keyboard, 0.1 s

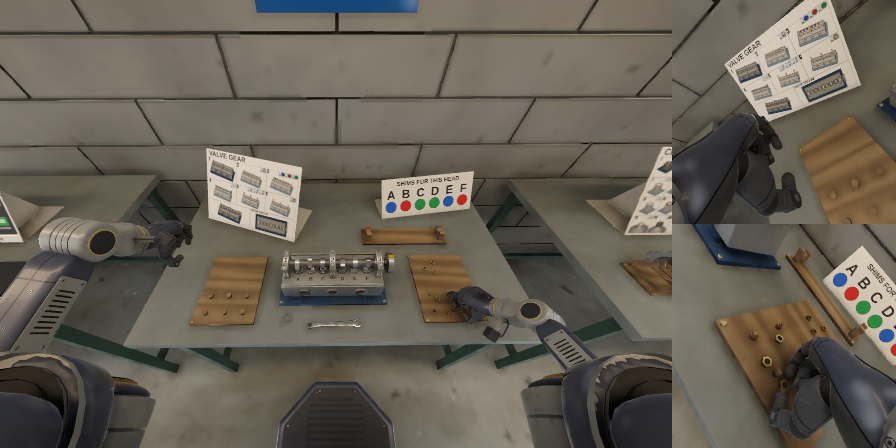R 401 737 268, 0 100 0, -47 0 88, 11, tips 17 29 106, 17 65 108, 6 43 74, -10 40 66, -21 39 60. L -402 500 337, 0 100 0, 1 0 -100, 20, tips 17 -22 106, 17 -72 108, 6 -43 74, -10 -40 66, -22 -39 60. Base. Head 0 49. Camera 743, 0 75 66, 100 0 0

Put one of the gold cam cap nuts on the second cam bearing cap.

R> x7
